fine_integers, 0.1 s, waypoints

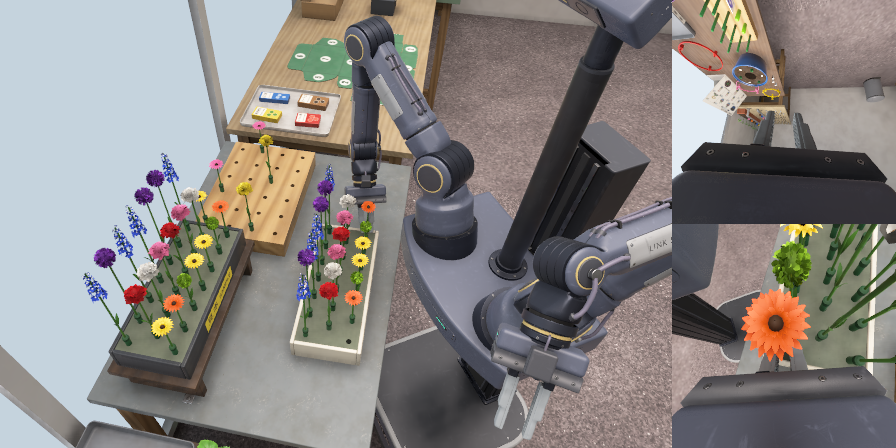R 186 -320 842, 17 59 -79, 96 -28 0, 13. L 301 370 1234, 51 51 -69, -71 71 0, 26. Base. Camera 618 503 1914, -25 -61 -75, -93 37 1
18616,-31967,84228,-21221,-15921,-7232,1311,30058,36962,123424,-9025,21901,3884,2600,0,0,0

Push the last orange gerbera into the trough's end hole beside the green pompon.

18564,-31951,82471,-21395,-15893,-7148,1247,30046,36945,123442,-9028,21900,3887,2600,3,18,-1
